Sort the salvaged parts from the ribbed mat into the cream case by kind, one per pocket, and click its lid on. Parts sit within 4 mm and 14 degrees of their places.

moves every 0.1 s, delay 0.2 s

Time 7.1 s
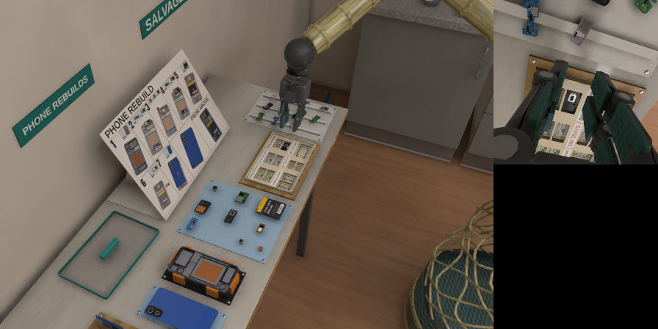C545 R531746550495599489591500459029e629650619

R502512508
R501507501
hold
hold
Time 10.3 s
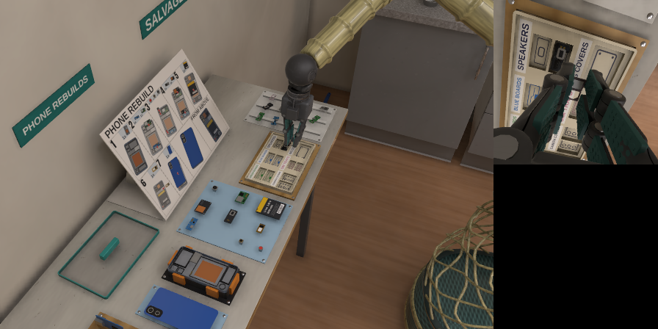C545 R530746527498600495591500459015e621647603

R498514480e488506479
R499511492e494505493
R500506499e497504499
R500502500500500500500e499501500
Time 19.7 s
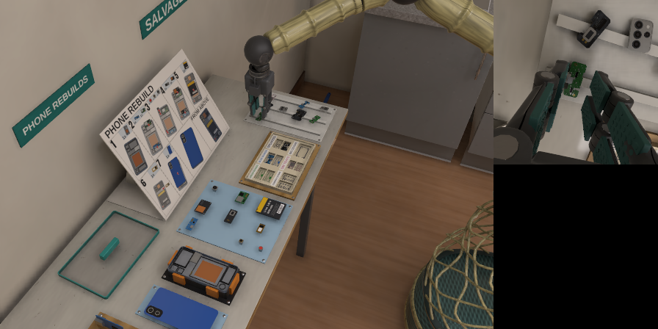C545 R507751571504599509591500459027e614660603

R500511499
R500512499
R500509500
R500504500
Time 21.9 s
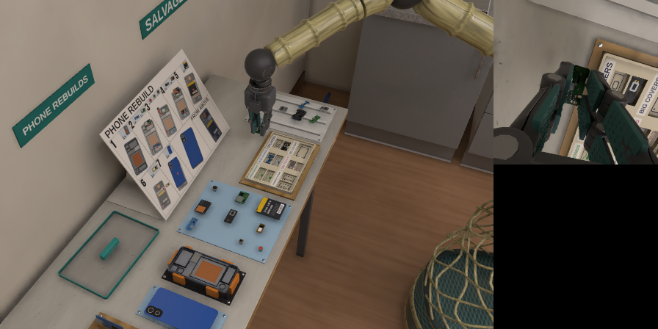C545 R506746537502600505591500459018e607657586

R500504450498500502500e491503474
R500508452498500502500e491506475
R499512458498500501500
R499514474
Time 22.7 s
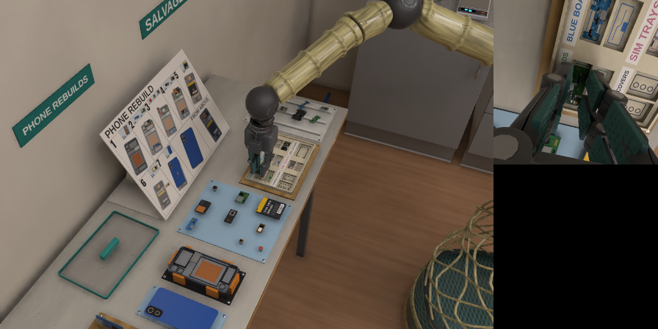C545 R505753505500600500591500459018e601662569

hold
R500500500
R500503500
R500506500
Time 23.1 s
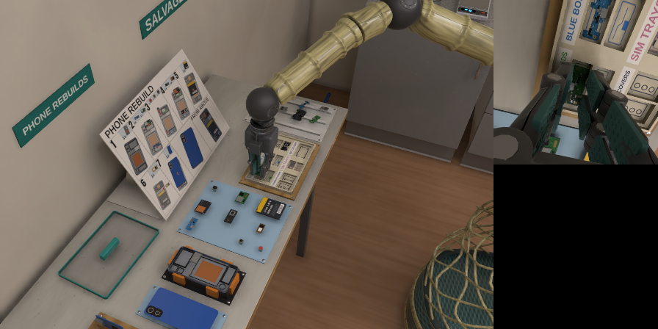C545 R505753505500600500591500459018e601662569

R500505500
R500502500500499500510
R501500500500499500505
R501500499500500500500
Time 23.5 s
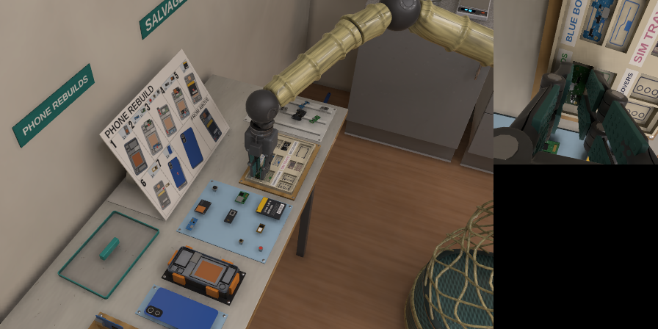C545 R505755505500600500591500459018e601663569

hold
R500500500
hold
hold
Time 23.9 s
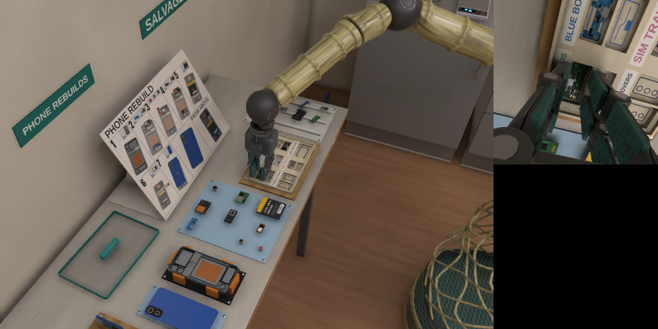C545 R505755505500600500591500459023e601662569

hold
R500494501
R502487504500500500520
R508483516e508488517
R515482529500501500500e513484529
R520486538501502499500e517482534
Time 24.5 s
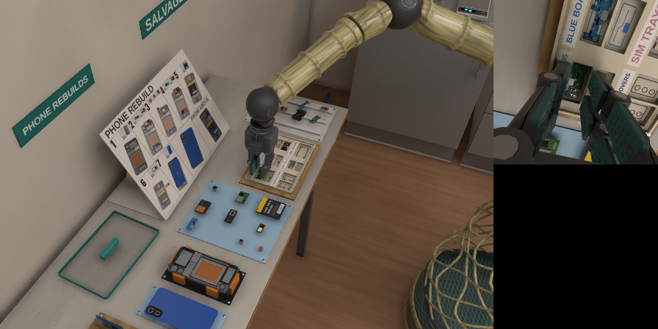C545 R505752506500600500591500459024e602661569

R522490542502502499500e518483535
R522494543502502498500e519485535
R522496545502502498500e519487533
R522498546503502498500e520489533
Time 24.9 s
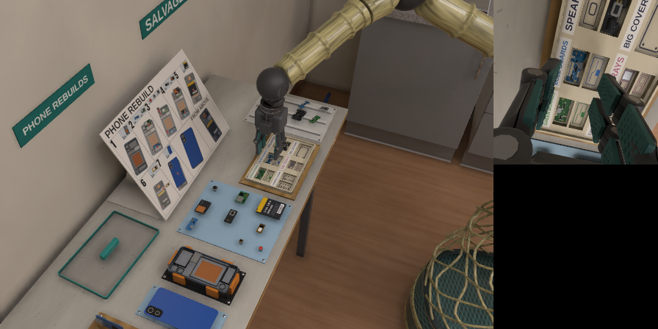C545 R515746523500600502590501457043e611651588

R522499545503502498500
R522500544502502498500
R522500544502502499500e522492531
R523502545503502499500e522495531
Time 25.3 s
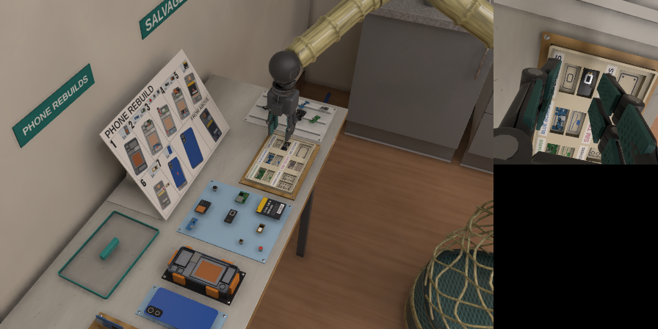C545 R524745543503600505589500454043e620646602

R522503544503502498500e521496528
R520506540e519498525
R518508535501501499500e518500523
R512510524e510503515
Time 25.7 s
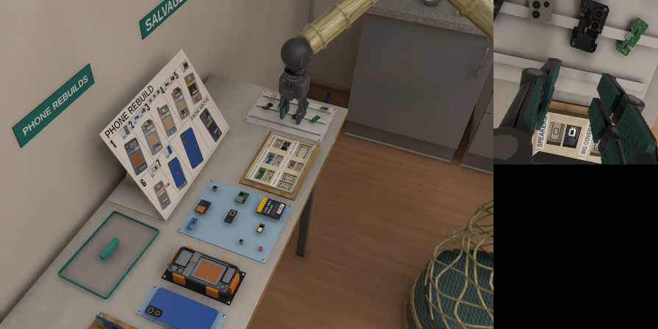C545 R533746561504600508588500452043e628645612

R505510511e503504507
R501507503
hold
hold
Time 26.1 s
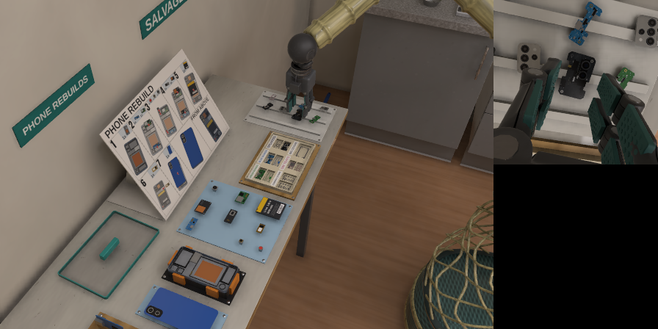C545 R539751572505600509587500451043e633646620

hold
R500506499
R500512499
R501512499
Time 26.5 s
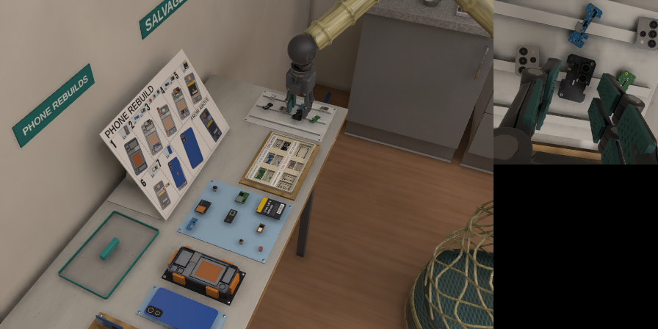C545 R539751572505599509587500451043e633646620

R500508499
R500503499
R500501499
R500500500500500500487
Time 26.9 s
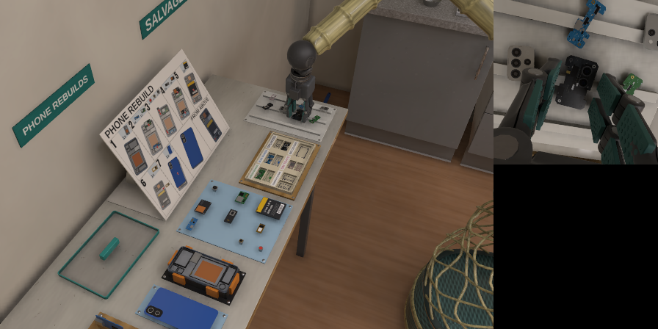C545 R539756572505599509587500451043e631648620

hold
hold
hold
hold
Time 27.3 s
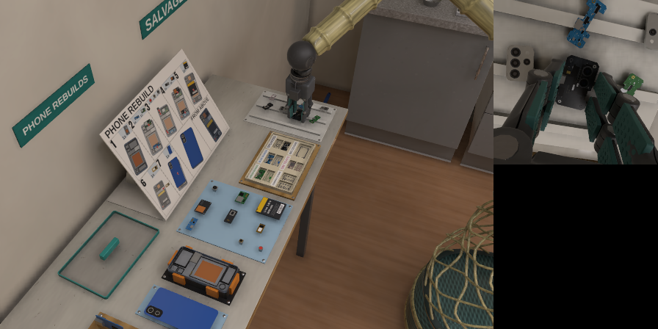C545 R539756572505599509587500451034e631648620

hold
R500494498
R500486495
R500479481499499501500e501492495
R500477466498498501500e497492490
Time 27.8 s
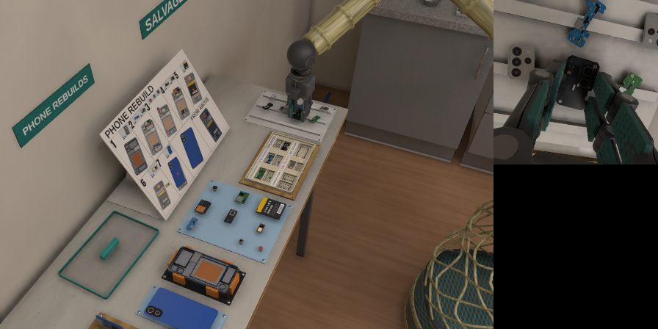C545 R539753571505599509587500451034e632646619

R500483456498497501500e492492483
R499490450497497501500e489494480
R500496447496497501500e487497478
R500500448496497502500e486499478
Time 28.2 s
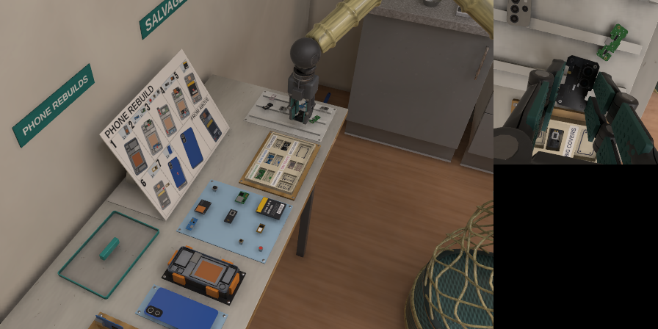C545 R539745553503600506589500455034e629643612

R499506451497497502500e485503479
R500511457497497501500e485506481
R500515473e489507489
R500514489
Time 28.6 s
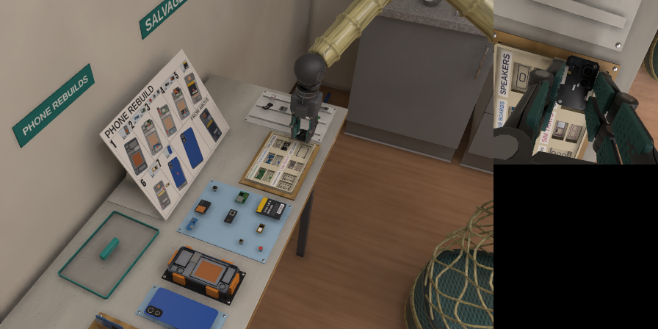C545 R538748531501600501591500459034e622643602

R500509497499500501500
hold
hold
hold
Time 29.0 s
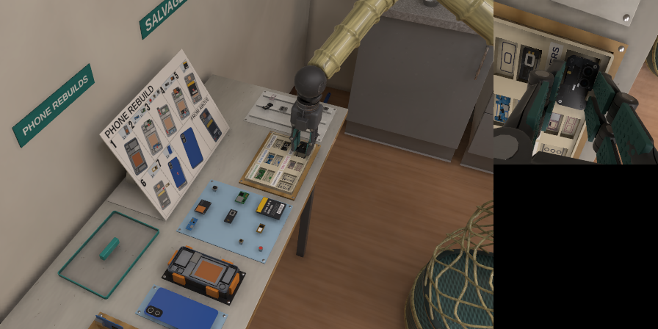C545 R538752528500600500591500459034e621645601

R500503501
R500506501
R501505500
R501502499500500500510
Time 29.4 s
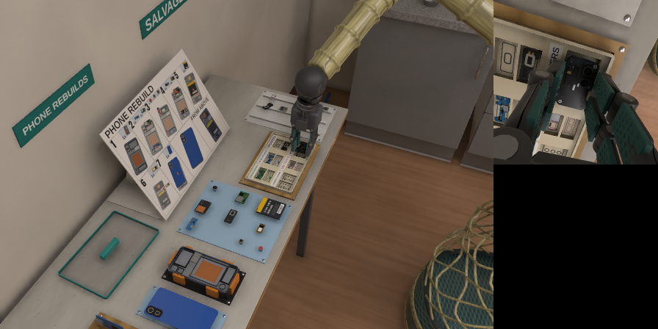C545 R538753529500600500591500459034e620645601

R500500499500500500505
hold
R500500500
hold
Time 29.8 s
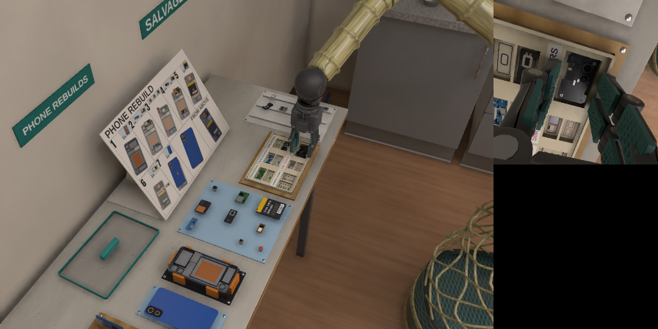C545 R538754528500600500591500459039e620646601

hold
hold
R500494500
R501487503500501500491
R505481514502503499500
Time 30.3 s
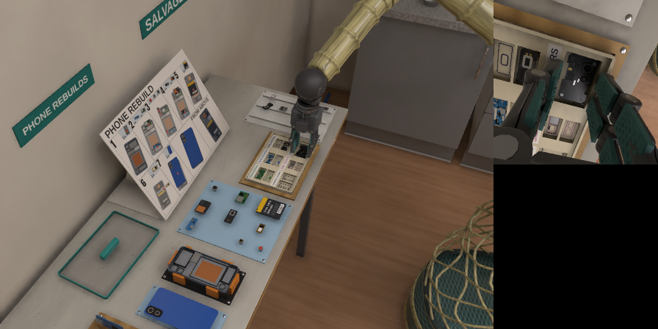C545 R538753529500600500591500459039e620645601

R510480527503505498500e515489513
R512485537504507497500e518491519
R514492544505508497500e518492520
R515498546505508497500
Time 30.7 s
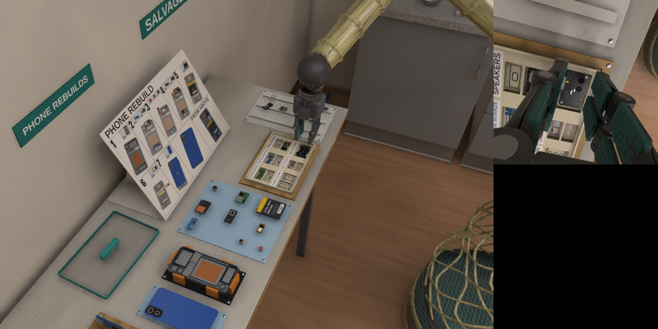C545 R542745539502600504588500453030e627640606

R515502545505508497500
R513507542505508497500e513499516
R511511536504507497500
R507514523503504498500
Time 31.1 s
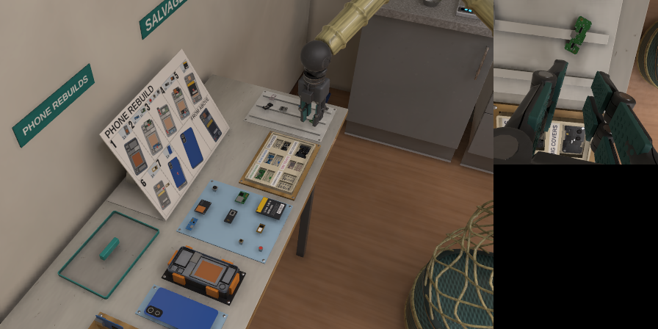C545 R548746559507599510582500442030e634638615

R503512510
R501507502501501500500
hold
R500499500500500500500
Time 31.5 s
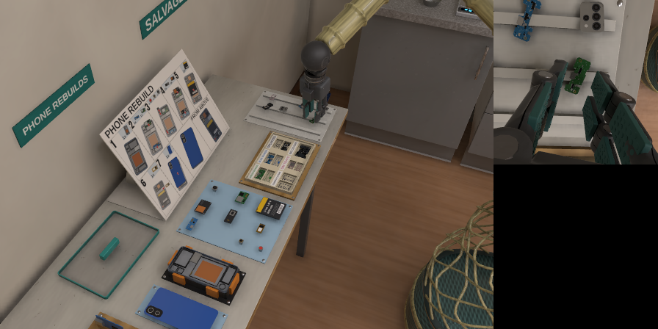C545 R550751565509599512579500439030e635639617

hold
R500501499
R500506499
R500511500
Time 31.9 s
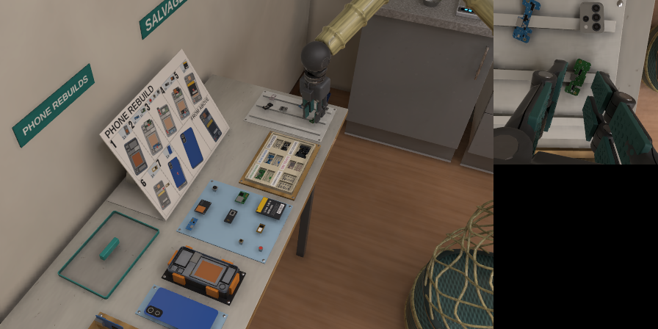C545 R550751566509599512579500439030e635639617

R500511500
R500508499
R500504499
hold
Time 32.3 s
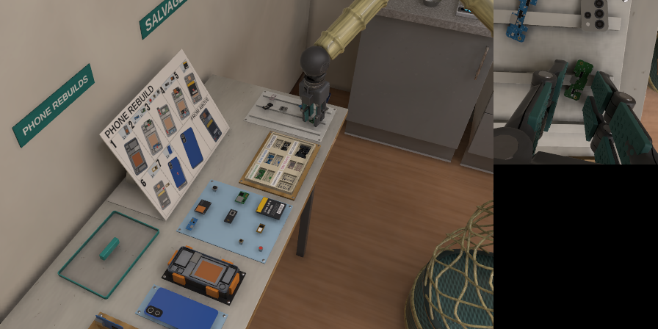C545 R550755566510599512579500439030e633641616

hold
R500500500500500500484
hold
hold
hold
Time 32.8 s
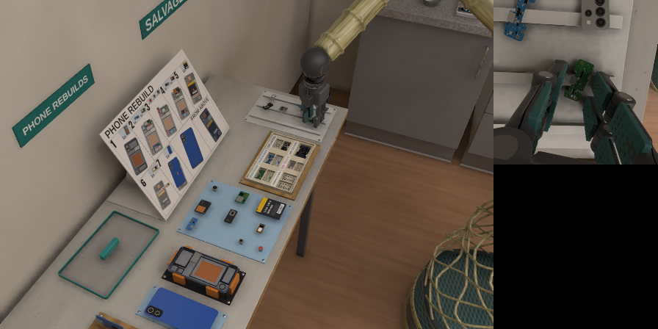C545 R550756565509599512579500439029e633641616

hold
hold
R500494499e501500501
R498487495e501498499
R490483483500499500500e495496490
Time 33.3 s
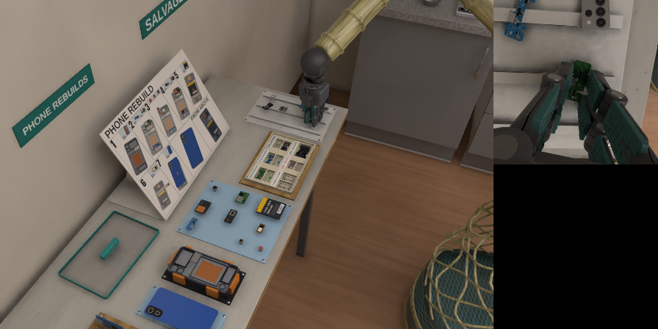C545 R550755565510599512579500439018e634641616

R482482471499498500500e487497480
R478486462498497501500e482500475
R475490458498495502500e480503474
R475494458497495502500e479506474
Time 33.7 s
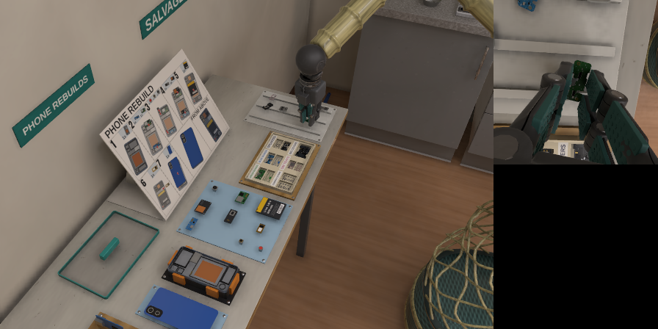C545 R543748554509599511581499441018e629640609

R474496457496495502500e480508474
R474497456496494503500e480510473
R474498457497495503500e480511472
R474500457497495502500e479513471
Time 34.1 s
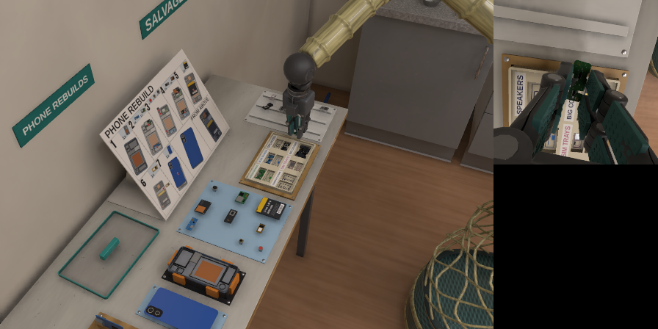C545 R533746538506600508585499447018e621642600

R473502457497494502500e480514470
R473503457497494503500e481516470
R474504458497495503500e482517470
R476508460497496502500e482519469
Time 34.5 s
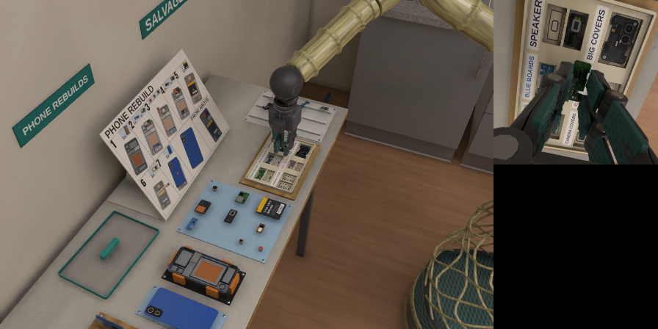C545 R520746516502600503590499455018e610650583

R479512466e484519470
R487514478499499501500
R494513490
R498507498
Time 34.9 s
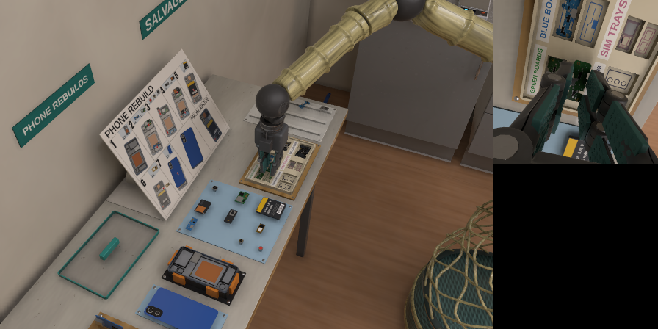C545 R511751501501600501591499459018e603658570

hold
hold
hold
R501503501
R501506501
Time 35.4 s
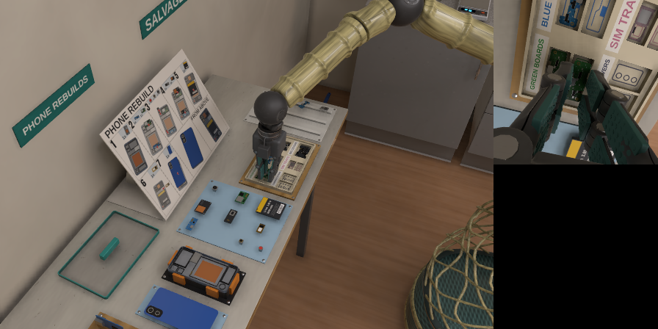C545 R511753501500600500591500459018e602659569

R500506500
R500502500500500501510
R500500500500500501506
hold
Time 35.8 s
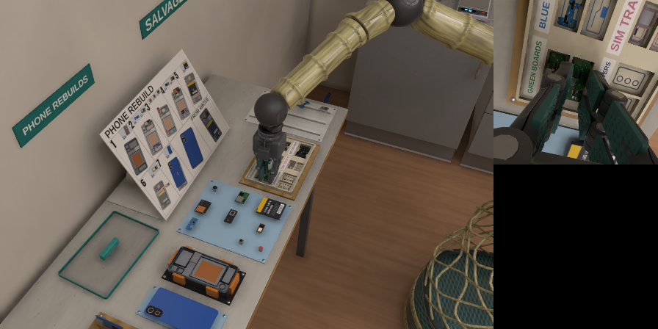C545 R511755501500600500591500459018e602660570

hold
hold
hold
R501493501
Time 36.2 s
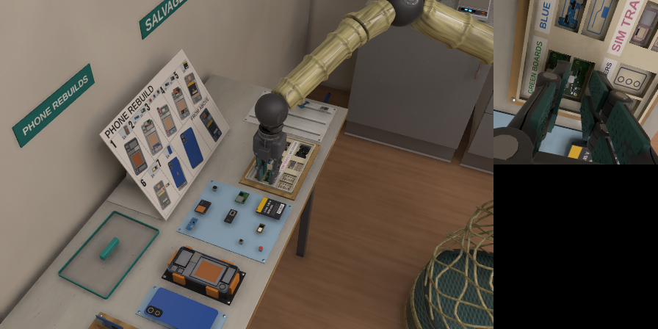C545 R511755501500600500591500459024e602660570

R502486506500500500511
R505482521
R508483536500499500500e512489531
R509487546500498500500e515491539
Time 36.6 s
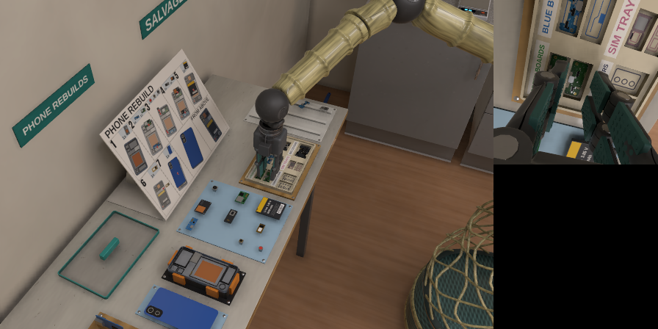C545 R512750505499600500591501459035e604656573

R510491551500497499500e516493540
R510493552500497499500e518494540
R510496551500497500500e518495538
R510498552500497500500e519497538
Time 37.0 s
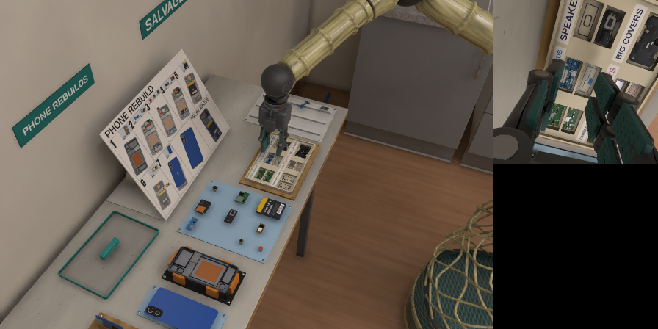C545 R516746527500600500593500463035e612652591

R510498552500497499500e519499536
R511499552500496499500e520500535
R511500552501496500500e520502534
R511502552501497500500e520503533
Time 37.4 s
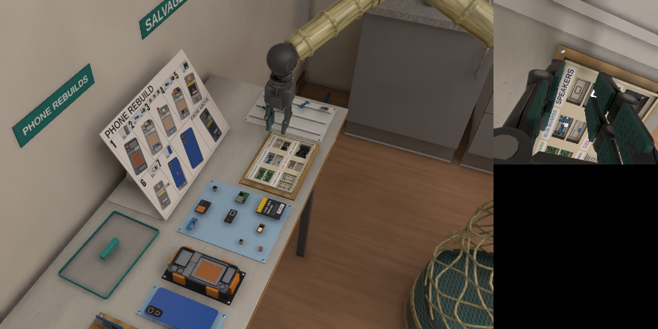C545 R520745547500600500594500467035e618652604

R510504552500497500500e520504531
R510506549e519506529
R509507543500499500500e515507524
R505509529501499500500e509506515
